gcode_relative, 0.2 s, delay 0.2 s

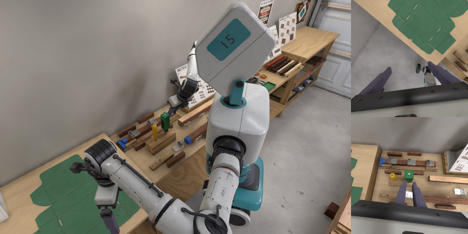R 383 -153 277, 43 -23 -87, -54 -84 -4, 19. L 346 455 358, 0 0 -100, 33 -94 0, 128. Base. Camera 63 718 1020, 25 -72 -64, -95 -32 -1

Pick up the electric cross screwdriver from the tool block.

T1 G91 G1 X2.7 Y-0.7 Z-4.7 A-0.3 B0.2 C0.1 S18.9
